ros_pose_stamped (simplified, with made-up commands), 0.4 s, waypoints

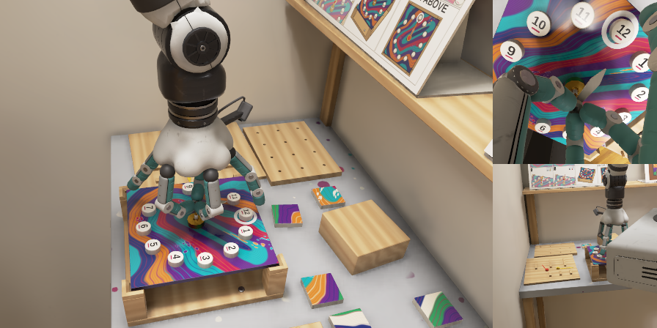R 350 -294 100, 1 0 -100, -96 -27 -1, 8, tips 0 -11 132, 89 -29 145, 8 10 132, -7 10 132, -100 -32 140. Base. Camera -54 -497 510, 77 25 -59, 35 -94 5
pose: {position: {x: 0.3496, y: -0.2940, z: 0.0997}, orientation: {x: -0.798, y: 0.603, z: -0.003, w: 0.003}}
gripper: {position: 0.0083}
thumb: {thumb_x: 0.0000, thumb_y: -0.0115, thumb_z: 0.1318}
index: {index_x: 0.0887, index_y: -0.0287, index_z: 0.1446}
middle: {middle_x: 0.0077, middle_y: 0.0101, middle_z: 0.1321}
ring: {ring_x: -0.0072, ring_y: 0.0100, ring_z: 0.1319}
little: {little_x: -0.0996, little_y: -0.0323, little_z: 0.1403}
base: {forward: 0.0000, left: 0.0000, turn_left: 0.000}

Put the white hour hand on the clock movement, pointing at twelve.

pose: {position: {x: 0.3494, y: -0.2940, z: 0.0909}, orientation: {x: -0.790, y: 0.613, z: -0.012, w: 0.018}}
gripper: {position: 0.0000}
thumb: {thumb_x: 0.0000, thumb_y: -0.0047, thumb_z: 0.1268}
index: {index_x: 0.0888, index_y: -0.0288, index_z: 0.1446}
middle: {middle_x: 0.0036, middle_y: 0.0042, middle_z: 0.1277}
ring: {ring_x: -0.0035, ring_y: 0.0048, ring_z: 0.1279}
little: {little_x: -0.0998, little_y: -0.0324, little_z: 0.1401}
